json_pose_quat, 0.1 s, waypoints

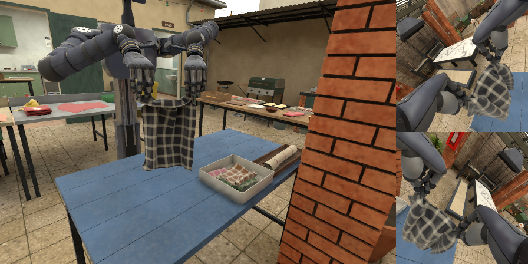R 657 -134 432, 15 1 -99, 99 6 15, 0, tips 16 40 125, 21 50 126, 9 52 127, -13 47 122, -28 49 109. L 682 10 434, 11 -8 -99, -83 54 -14, 0, tips 13 -43 123, 21 -49 125, 3 -48 126, -12 -47 122, -28 -49 110. Base. Camera 1284 -370 529, -77 55 -32, 56 82 4
{"right": {"position": [0.657, -0.134, 0.432], "rotation": [0.051, 0.683, 0.726, 0.053], "gripper": 0.000, "thumb": [0.016, 0.040, 0.125], "index": [0.021, 0.050, 0.126], "middle": [0.009, 0.052, 0.127], "ring": [-0.013, 0.047, 0.122], "little": [-0.028, 0.049, 0.109]}, "left": {"position": [0.682, 0.010, 0.434], "rotation": [0.032, -0.477, 0.876, -0.061], "gripper": 0.000, "thumb": [0.013, -0.043, 0.123], "index": [0.021, -0.049, 0.125], "middle": [0.003, -0.048, 0.126], "ring": [-0.012, -0.047, 0.122], "little": [-0.028, -0.049, 0.110]}, "base": [0.000, 0.000, 0.000]}

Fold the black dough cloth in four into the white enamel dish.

{"right": {"position": [0.603, -0.116, 0.395], "rotation": [0.055, 0.762, 0.643, 0.047], "thumb": [0.021, 0.082, 0.100], "index": [0.018, 0.026, 0.113], "middle": [0.005, 0.038, 0.119]}, "left": {"position": [0.664, 0.024, 0.394], "rotation": [0.022, -0.369, 0.927, -0.068], "thumb": [0.020, -0.079, 0.101], "index": [0.018, -0.026, 0.113], "middle": [0.006, -0.035, 0.118], "ring": [-0.012, -0.048, 0.122]}}
